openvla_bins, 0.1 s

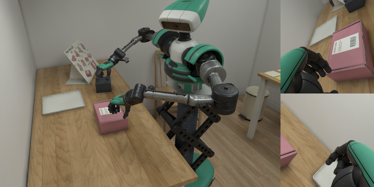R -247 -79 1425, -27 95 18, -66 -5 -75, 32, tips 15 15 124, 15 80 126, 6 44 75, -10 40 66, -21 40 59. L -93 96 1087, -14 79 59, 68 51 -52, 35, tips 15 -21 124, 21 -72 125, 4 -72 125, -13 -73 122, -28 -75 109. Base. Camera 1605, -2 -88 -47

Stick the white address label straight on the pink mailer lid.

128 128 128 128 128 128 85 128 128 128 128 128 128 128 128 128 128 128 128 128 128 128 130 129 123 129 126 128 94 128 128 128 128 128 128 128 128 128 128 128 128 128 128 128 128 128 128
